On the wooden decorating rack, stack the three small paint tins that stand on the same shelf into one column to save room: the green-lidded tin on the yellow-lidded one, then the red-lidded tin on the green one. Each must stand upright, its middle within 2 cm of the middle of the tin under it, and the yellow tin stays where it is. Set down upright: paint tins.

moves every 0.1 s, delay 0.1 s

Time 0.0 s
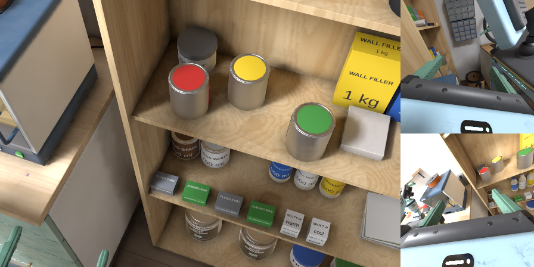C558 R453661307507529595593533483110e472715232 L362656397588507452453538420110e278719414

hold
R504502503
R511506509499501500500
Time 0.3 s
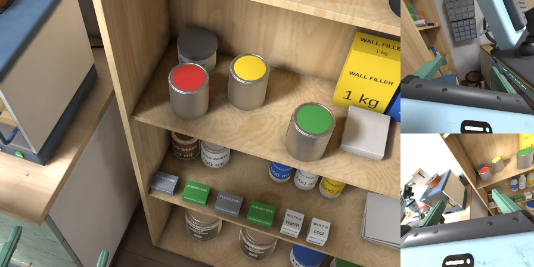C558 R453661307507529595593533483110e472715232 L362656397588507452453538420110e278719414

R519511516497503499500
R526515522496504499500
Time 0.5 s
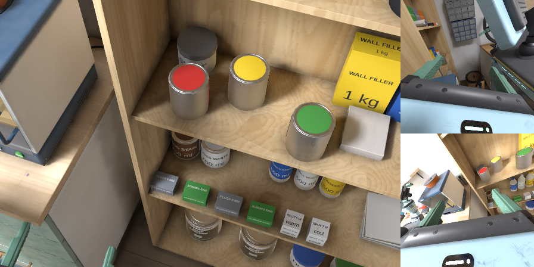C558 R456663309508530595593532482110e471716232 L362656397588507452453538420110e278719414

R532518526496505498500
R535520528495505498500e501501500
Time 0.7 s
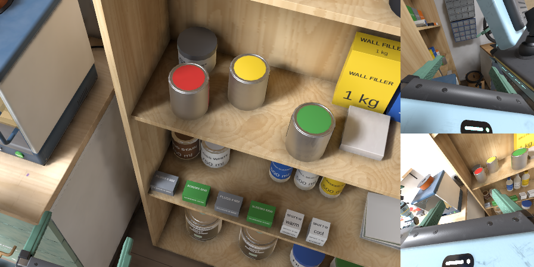C558 R462667315511533594593531478110e471716232 L362656397588507452453538420110e278719414

R537521529495505499500e504497503
R537521530495506499500
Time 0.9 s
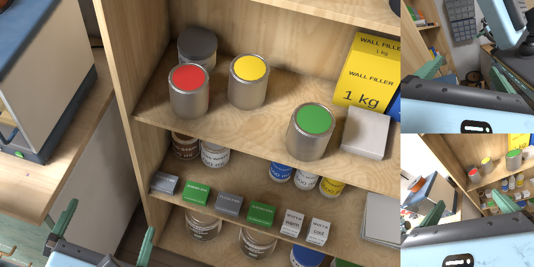C558 R470671321515537592592529474110e471716232 L362656397588507452453538420110e278719414

R537521531495506498500
R537521531495506498500
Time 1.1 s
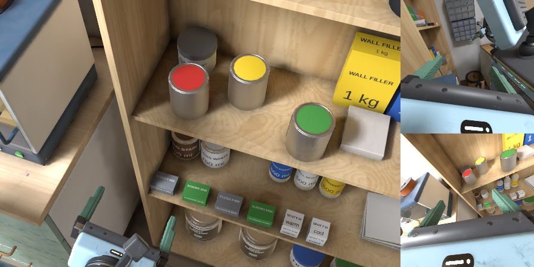C558 R478676328519540589591527469110e472715232 L362656397588507452453538420110e278719414

R537521530496506498500e511488508
R538520530496505498500
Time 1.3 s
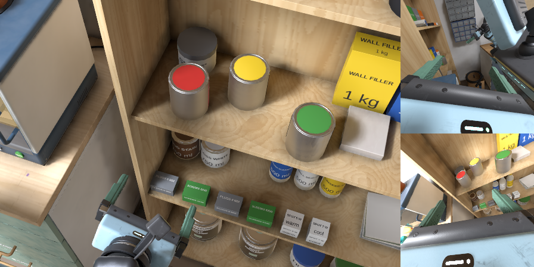C558 R486680335523544587590524464110e474712233 L362656397588507452453538420110e278719414

R537520530495505498500
R537521530495506499500
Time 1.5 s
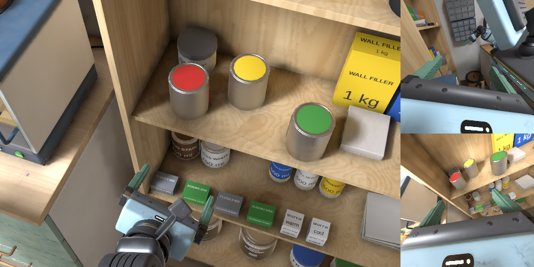C558 R494685342527546585589522460110e477709236 L362656397588507452453538420110e278720414

R537520530495506499500
R538520531495506498500e521488523
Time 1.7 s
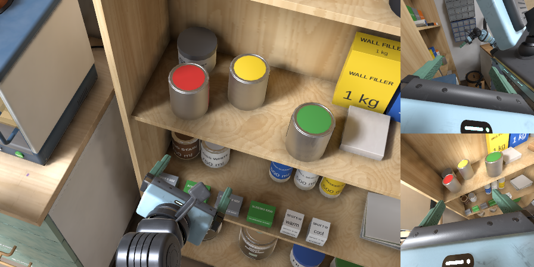C558 R502689348531549581587520455110e480705239 L362656397588507452453538420110e278719414

R538520531496506498500e520491525
R537521531496506498500e519490527
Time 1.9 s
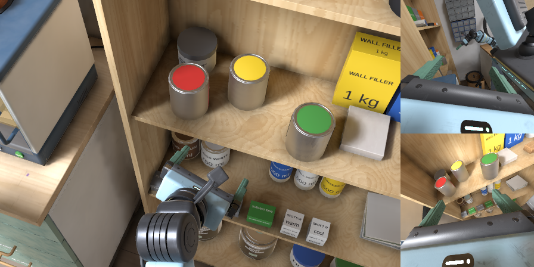C558 R510694355535552578586516451110e485702244 L362656397588507452453538420110e278719414

R537521530495505499500e519491530
R537520530495505499500e518493532
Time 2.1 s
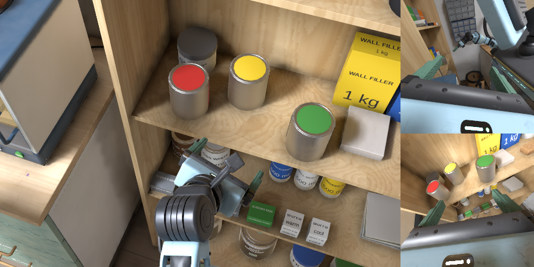C558 R518699362538554575584514447110e488700250 L362656397588507452453538420110e278719414

R538520531495506498500
R538520531495506498500
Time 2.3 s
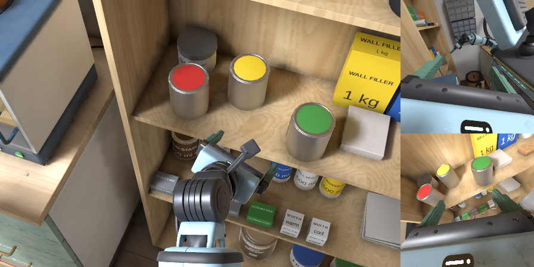C558 R526703368541557571582511444110e492699257 L362656397588507452453538420110e278719414

R537520530496506498500
R537521530496506498500
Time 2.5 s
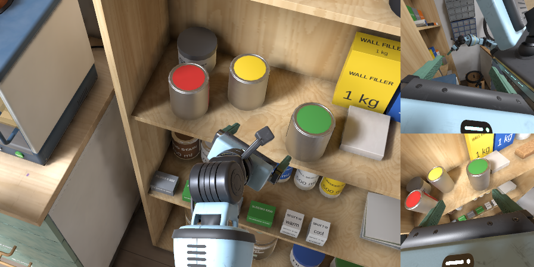C558 R534707375545559567580507440110e496698265 L362656397588507452453538420110e278719414

R535519529496505499500
R532517526496505499500
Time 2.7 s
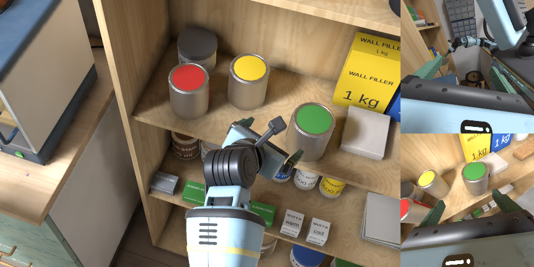C558 R542712381548561563577504437110e498697273 L362656397588507452453538420110e278719414

R525513520496504498500
R518509515498503499500
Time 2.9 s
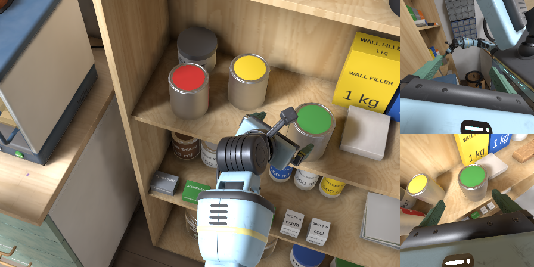C558 R548716387551562560575502434110e500697281 L362656397588507452453538420110e278719414

R511505509499502500500
hold
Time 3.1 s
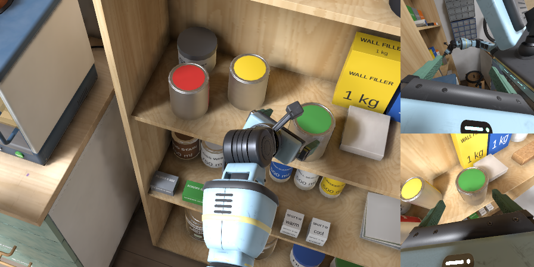C558 R552717389552563558574501433110e500697286 L362656397588507452453538420110e278719414

hold
R501500500
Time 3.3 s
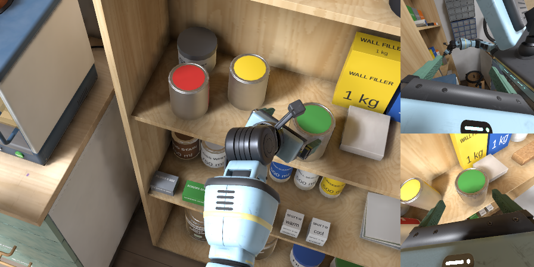C558 R552717390552563557574500433110e500698287 L362656397588507452453538420110e278719414

R506506502
R513513505
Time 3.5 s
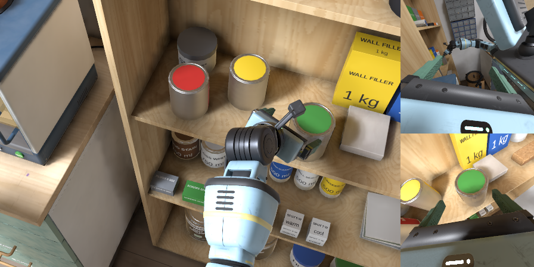C558 R553718390552563558574500433110e500698287 L362656397588507452453538420110e278719414

R520519509e501500512
R524523512
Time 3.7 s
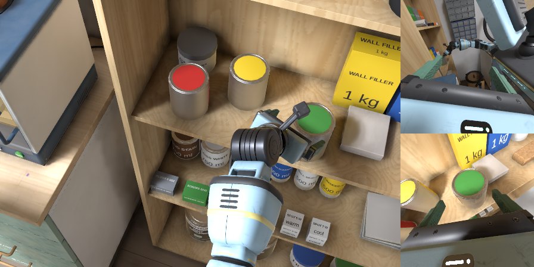C558 R556721391552563557574501433110e501698289 L362656397588507452453538420110e278719414

R523523515
R520523517
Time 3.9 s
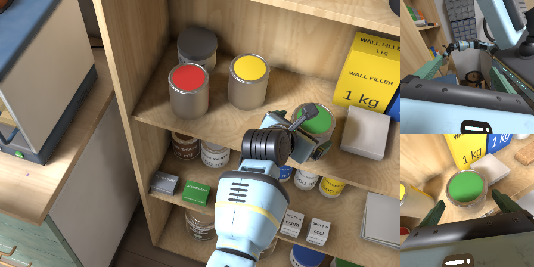C558 R561726394552563557574501433110e501698293 L362656397588507452453538420110e278719414

R515517515
R510512510
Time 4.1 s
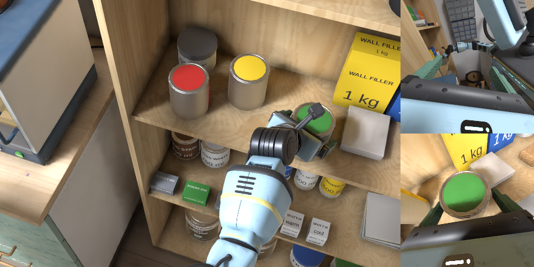C558 R565731398552563558574501433110e501699298 L362656397588507452453538420110e278719414

R505506505
hold
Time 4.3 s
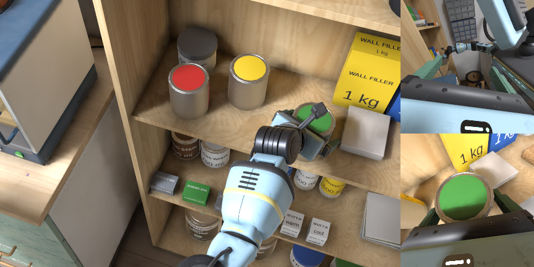C558 R567733400552563558574501433110e500700302 L362656397588507452453538420110e278719414

hold
hold
R500500500500500500470
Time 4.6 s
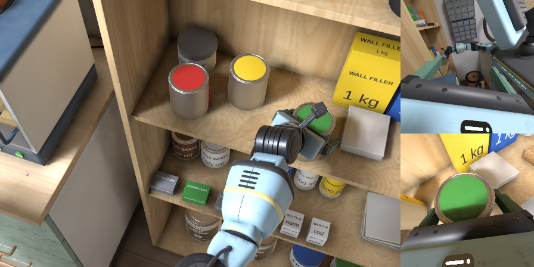C558 R567733400552563558574501433110e500700303 L362656397588507452453538420110e278719414

hold
hold
